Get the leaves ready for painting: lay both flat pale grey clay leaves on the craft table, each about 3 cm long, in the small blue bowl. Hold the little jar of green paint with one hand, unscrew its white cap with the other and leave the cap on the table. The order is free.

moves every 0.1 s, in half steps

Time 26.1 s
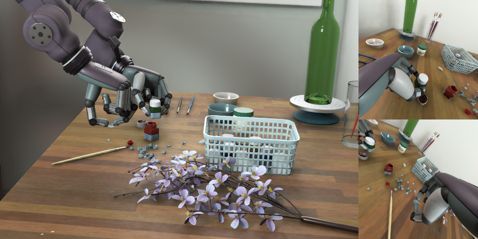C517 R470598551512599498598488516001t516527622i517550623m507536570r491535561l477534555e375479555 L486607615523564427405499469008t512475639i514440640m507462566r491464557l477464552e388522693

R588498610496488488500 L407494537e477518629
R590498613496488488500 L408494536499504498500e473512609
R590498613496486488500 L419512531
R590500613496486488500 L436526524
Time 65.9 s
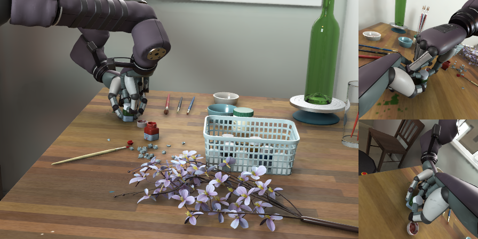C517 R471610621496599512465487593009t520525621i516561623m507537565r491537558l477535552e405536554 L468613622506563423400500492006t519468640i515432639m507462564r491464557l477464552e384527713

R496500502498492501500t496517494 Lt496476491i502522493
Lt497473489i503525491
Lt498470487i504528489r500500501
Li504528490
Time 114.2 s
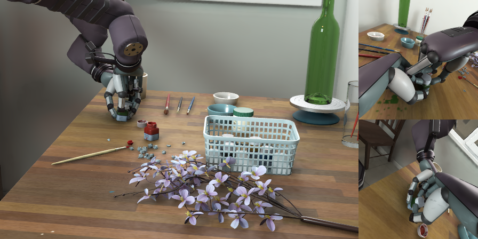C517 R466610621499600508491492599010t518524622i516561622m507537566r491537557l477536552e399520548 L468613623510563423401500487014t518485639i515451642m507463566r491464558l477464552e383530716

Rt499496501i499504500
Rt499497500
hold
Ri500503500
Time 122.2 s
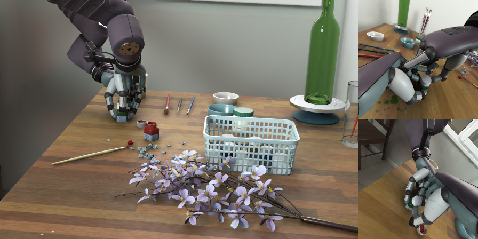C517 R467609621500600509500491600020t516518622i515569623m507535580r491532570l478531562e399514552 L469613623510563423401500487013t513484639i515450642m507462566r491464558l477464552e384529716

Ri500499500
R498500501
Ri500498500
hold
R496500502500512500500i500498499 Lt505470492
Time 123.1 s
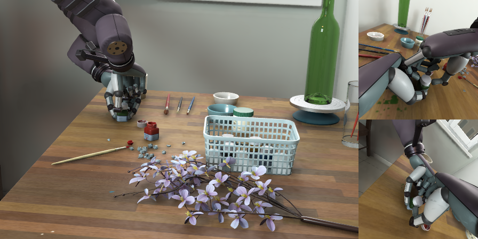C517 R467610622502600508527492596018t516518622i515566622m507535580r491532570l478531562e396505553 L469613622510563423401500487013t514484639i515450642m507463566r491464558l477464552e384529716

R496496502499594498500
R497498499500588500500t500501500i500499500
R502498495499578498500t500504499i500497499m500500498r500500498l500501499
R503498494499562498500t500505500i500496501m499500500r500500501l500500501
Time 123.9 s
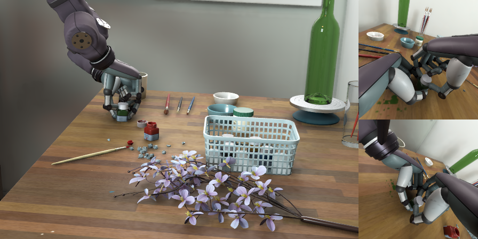C517 R467610621506600505580492560012t516522622i516563623m507535579r491532570l478532563e391486578 L469613622510563423401500487013t515484639i515450642m507463566r491464558l477464552e384529716

Rt500502499i501494498m500500496r500500496l500500497
Rt500504499i501493497 Lt504469492
Rm500500496r500500496l500500497
R496498502500492500500t500505499i501493498m500500496r500501496l500501497
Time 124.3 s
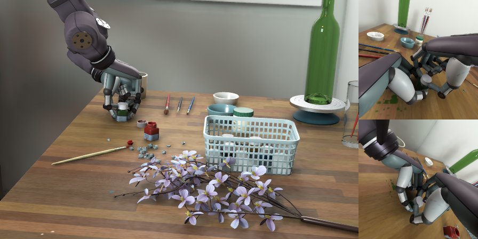C517 R467610621506600505580492560010t516522621i516560622m507535575r491532566l478532560e391486579 L468613622510563423401500487013t516485639i515450642m507463566r491464558l477464552e384529716

R496500502500476500500m500500496l500501497
R498500501500458500500t500505499m500500496r500501497l500501497
R497500499500446500500m500500496r500501497l500501497
R499498498500442500500m500500496r500501497l500501497
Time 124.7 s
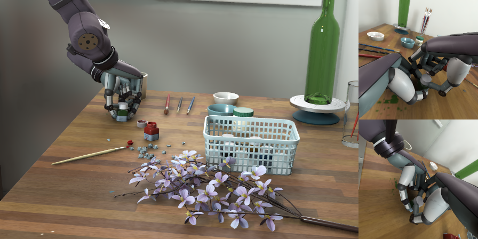C517 R467610622505600506568492573010t517523621i516560623m507535570r491534562l478533556e392490569 L468613623510563423401500487013t517485639i515450642m507463566r491464558l477464552e384530716

R500498500500440500500e516572409
R500498500500440500500m500501497r500501497l500501498
R500498500502440499500
R499498498502438499500
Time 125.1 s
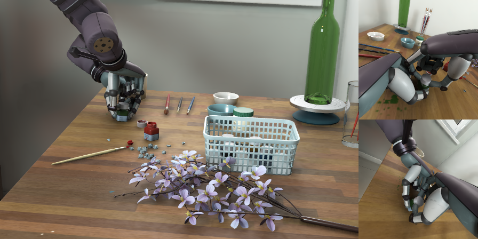C517 R467610622503600506541493591010t518523621i516560623m507536566r491535558l478534553e394500556 L468613623511563423401500487013t518485639i515450642m507463566r491464558l477464552e384530716

R499498498502438499500t497504499i502493496m500501499r500502499l499501499
R498498501500438500500
R498498501501440502500 Lt498469492
R498500501501448502500
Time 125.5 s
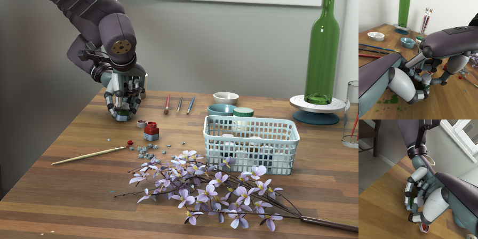C517 R467609622501600507509493599009t520524621i516559623m507537566r491537557l477535552e398511551 L469613623511563423401500486013t521485639i515450642m507463566r491464558l477464552e384530716

Rt495504500
R500500500500482500500
Lt495470492
hold
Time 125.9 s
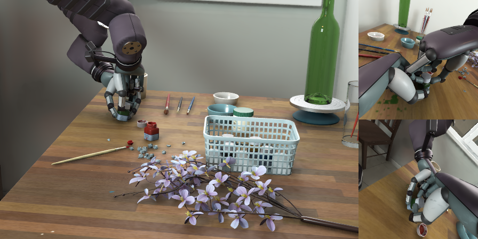C517 R466609621499600508494492600008t519525621i517559622m507537565r491537557l477535552e399516552 L469613623511563423401500486013t521484639i515450642m507463566r491464558l477464552e384529716

hold
Rt496502499i500495498
Rt498501500i500498499
Rt500499500i500501500 Lt494470492
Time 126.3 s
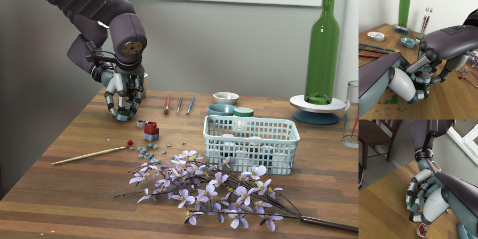C517 R466609621499600508494492599008t519525621i516559622m507537565r491537557l477535552e399516552 L469613623511563423401500486013t521484639i515450642m507463566r491464558l477464552e384529716

Rt500496501i500503500
Rt499494501i500505500
Rt498494500
Ri500504500
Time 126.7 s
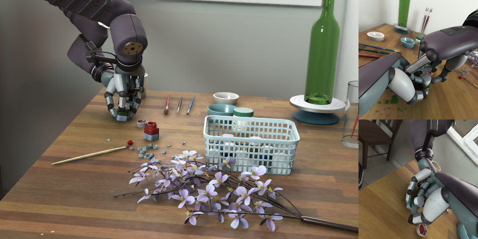C517 R467610621499600508493492599015t518520622i517562622m507537565r491537557l477535552e400516552 L469613623510563423401500487013t517484639i515450642m507462566r491464558l477464552e384529716

hold
R497498504500502500500i499503500 Lt497470492i506533481
R497498504500512500500i499503501
R497498504500522500500i499503501
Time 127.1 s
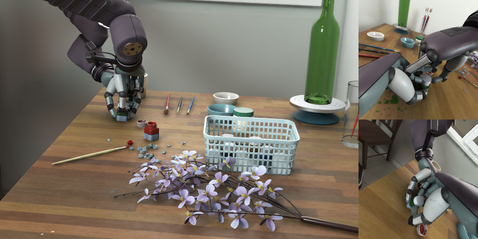C517 R467610621499600508495492600017t518519621i516563621m507537565r491537557l477535552e399516551 L469613623510563423401500487013t514484639i515450642m507462566r491464558l477464552e384529716

R499498503500530500500
R499498503500532500500i499503501
R499498503499526498500i500502501
Lt503470492
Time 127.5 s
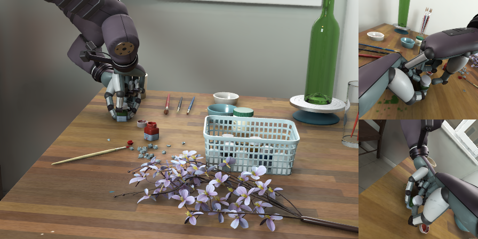C517 R467610621501600508510492599018t518519621i516566622m507537565r491537557l477535552e397512551 L468613623510563423401500487013t512484639i515450642m507462566r491464558l477464552e384529716

hold
R498500501500502500500
Ri500499500
Lt504470492
hold
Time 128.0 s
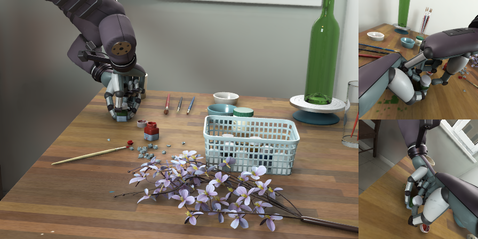C517 R467610622501600508513492599018t518519621i516565623m507537565r491537557l477535552e397511551 L468613623510563423401500487013t512484639i515450642m507463566r491464558l477464552e384529716

Ri500499499
hold
Lt505470493
Ri500499500
R498500501
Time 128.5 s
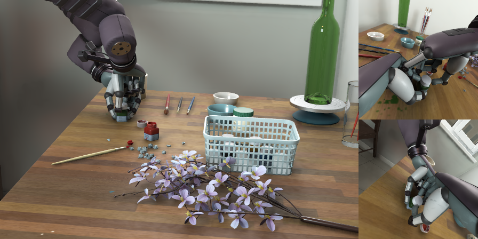C517 R467610621501600508513492599017t518519621i516565622m507537565r491537557l477535552e397511551 L468613623510563423401500487013t513485639i515450642m507463566r491464558l477464552e384529716

hold
hold
Rt499499501i500502501m500498506r500497505l501498504
R498498501t498498501i499503501m500497509r500498506l501498505 Lt505469492i506532482
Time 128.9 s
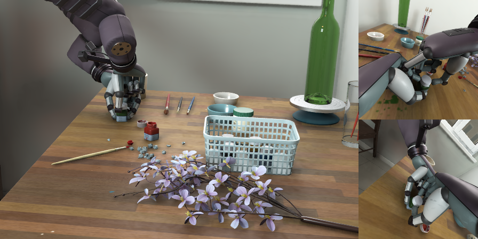C517 R467610622501600508513492599017t518518621i516565622m507536569r491535560l477534554e397511551 L468613623510563423401500487014t514485639i515450642m507463566r491464558l477464552e384529716

R497496499500510500500m500498511r500498506l500498505
R498496501500530500500t498499500i499503500m500500508r500499507l500499506
R496496502500552500500r500498506l500499505
R496496502500568500500i499501500m500501503r500498505
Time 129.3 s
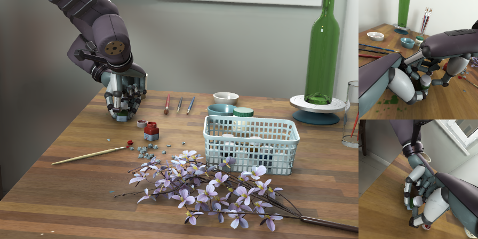C517 R467610622502600508530492595020t515517622i515568622m507535578r491533568l478532561e396507552 L469613623510563423401500487014t515485639i514450642m507463566r491464558l477464552e384529716

R496498500500578500500i500499500l500499502
R496498500499580498500m500500501
R499498498499576498500
R503498496499568498500t500503500i500498499m500500498r500500499l500500499
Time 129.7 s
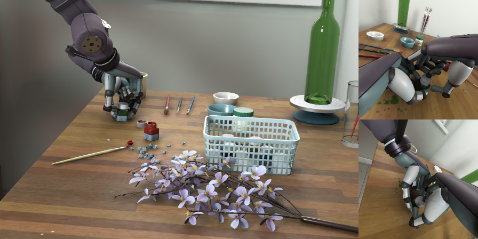C517 R466610622505600507566492574018t515517621i516565622m507535580r491532570l478531563e392492564 L469613623509563423401500487014t516485639i514450642m507463566r491464558l477464552e384529715

R504498495497552499500t500499500i499500500m500499500r500500501l500501500
R504496498497532499500t500502500i500499500m500500499r500500499l500500499
Rt500503499i500497499m500500496r500501497l500501497
R501498497t500505499i500496499m500500496r500500496
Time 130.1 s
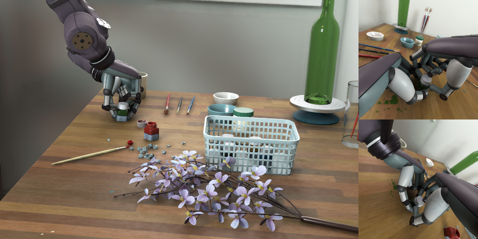C517 R467610622507600505579492561014t515520621i516562621m507535577r491533568l478532560e391486577 L469613622510563423401500487014t516485639i514450642m507463566r491464558l477464552e384529715

Rt500501500i499502501m500500502r500500502l500500501
Rt500499501i499503502l500499503
Ri499504503r500500503
Ri499503502
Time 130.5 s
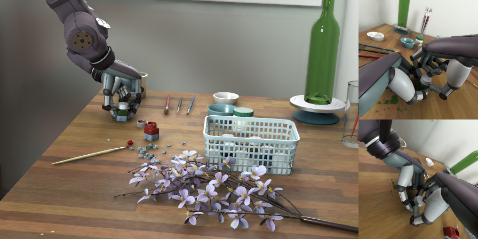C517 R467610621507600505579492561014t515520622i515564623m507535580r491532570l478532562e391486578 L469613623510563423401500487014t517485639i514450642m507463566r491464558l477464552e384529716

hold
R503498496
R505498493
hold
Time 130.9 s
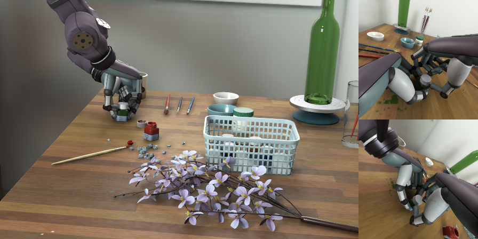C517 R467610620507600505579492561016t515520622i515566624m507535580r491532570l478532562e391486578 L469613623510563423401500487014t516485639i514450642m507463566r491464558l477464552e384529716

hold
R500498500i500499499
Rt501505500i501494499
hold
Ri501495500
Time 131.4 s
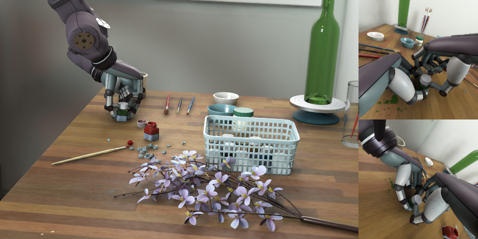C517 R468610620506600505579492561011t516523622i516562623m507535580r491532570l478532562e391486578 L468613623510563423401500487014t516485639i514450642m507463566r491464558l477464552e384529716

Rt500498499i500499499
Rt500500499i501497498m500500498r500500498l500500499
Rt500503499i501494497m500500496r500500496l500500497
Rt500506499i501493497
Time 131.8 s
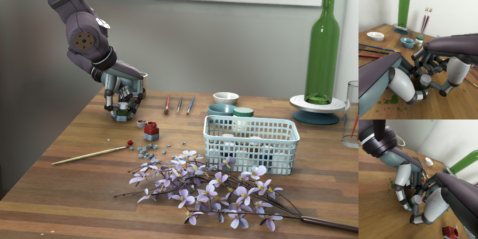C517 R468610620506600505579492561010t516522621i516561622m507535578r491532568l478532561e391486578 L468613623510563423401500487014t516485639i514450642m507463566r491464558l477464552e384529716

R495498503t500507498i501492497m500500496r500500496l500501497
R493498504m500500496r500501496l500501497
R492498506t501507498m500500496l500501497
R493498508i501492497m500500496r500501497l500501497
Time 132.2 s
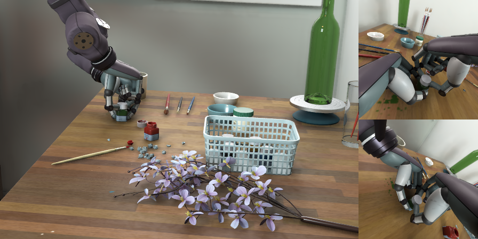C517 R467610621506600505579492561009t515524621i516560622m507535573r491533563l478533557e391486578 L468613623510563423401500487014t516485639i514451642m507463566r491464558l477464552e384529716

R493498508m500500496r500501497l500501497
Rm500500496r500501497l500501497
R496500505500500500500m500501497r500501497l500501497
hold
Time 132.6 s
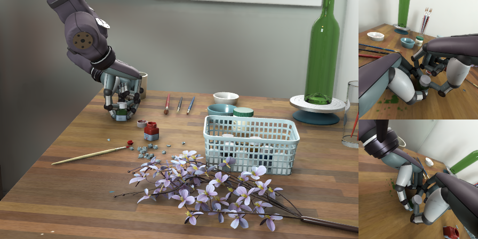C517 R467610621506600505579492561009t515524621i516560623m507535568r491534560l478534553e391486578 L468613623510563423401500487014t515485639i514451642m507463566r491464558l477464552e383529716

Rm500502498r500502498l500501499
hold
hold
R496498502t501503499i501495498
R498498501t500501500i500499500m500499501r500499501
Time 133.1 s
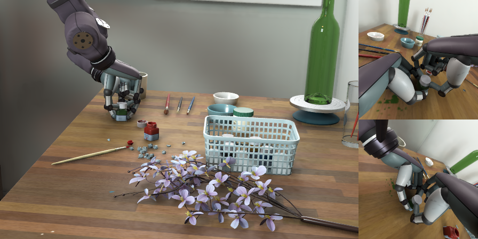C517 R467610621506600505579492561010t515524621i516560623m507537566r491536558l478535552e391486578 L468613623510563423401500487014t515485639i514451642m507463566r491464558l477464552e383529716

Rt500498500i500502500
R497498504t500495501i500504500
Rt500494501i500504499
Rt500496500
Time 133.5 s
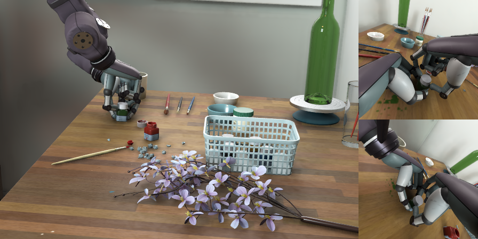C517 R467610621506600505579492561017t515519622i516564622m507536567r491535559l478535552e391486578 L468613623510563423401500487014t516485639i514451642m507463566r491464558l477464552e384529716

Rt500499499
hold
Ri499502501 Lt501468492
hold
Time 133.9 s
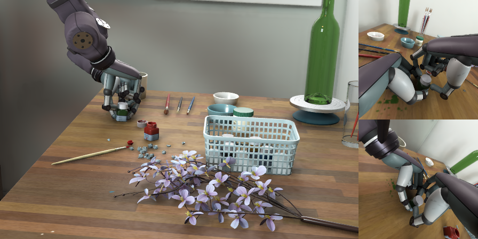C517 R467610621506600505579492561017t515518621i515565622m507536567r491535559l478535552e391486578 L468613623510563423401500487014t516485639i514450642m507463566r491464558l477464552e384529716

hold
hold
hold
R500498500t500502500i500499499m500499512r500497511l500497510
Rt501504500i501496499m500499510r500497508l500497507
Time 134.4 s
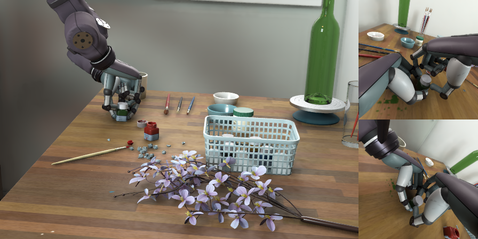C517 R467610621506600505579492561015t515519621i515564622m507535573r491533564l478533557e391486578 L468613623510563423401500487014t516485639i514450642m507463566r491464558l477464552e384529716

Rt501504501i501496501m500499511r500498509l500498508
R499498498t501504501i501496501
Rt500498500i500501500
Rt500501499i500498498m500500499
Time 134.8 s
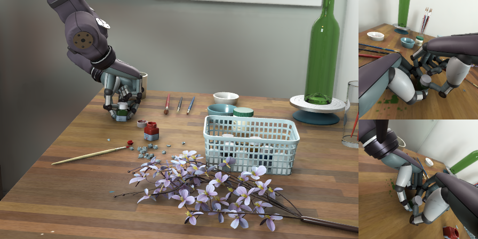C517 R467610621506600505579492561013t516521622i516562622m507535580r491532570l478532562e391486578 L468613623510563423401500487014t516485639i514450642m507463566r491464558l477464552e384529716

Rt500504498i501495497m500500496r500500497l500500497
Rt500507498i501493497r500500496
R498498501500492500500t500505499i500495498m500500496
R498498501500484500500t500503500i500496500m500500496r500501496l500501497
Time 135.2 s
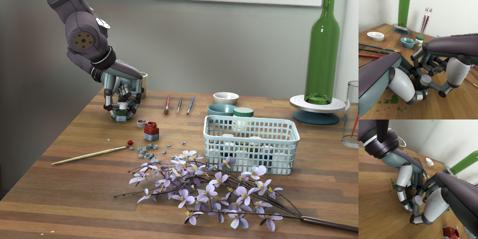C517 R467610621506600505578492562010t516522621i516561622m507535575r491532566l478532559e391486578 L468613623510563423401500487014t516485639i514450642m507463566r491464558l477464552e384529716

R500496500500474500500t500502500i500497500m500500496l500501497
R499496498500468500500m500500496r500501497l500501497
R499498498500464500500m500500496r500501497l500501497
R499498498500462500500i501496498m500501497
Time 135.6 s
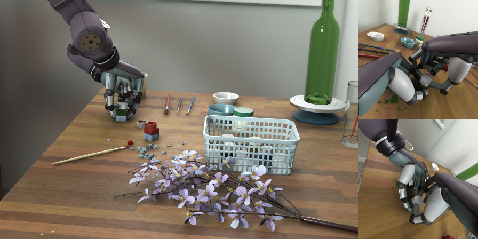C517 R467610621505600505568493573011t516522621i516561623m507535571r491534562l478533556e392490569 L468613623510563423401500487014t516485639i514451642m507463566r491464558l477464552e384529716

R500498500502460499500t499503499m500501498r500501497l500501498
R500498500502458499500t499504499i501495498m500501498r500501498l500501498
R500498500502456499500t498505499i501494498m500501498r500501498
R499498498500454500500t498506499i501493497m500501498r500502498l499501499
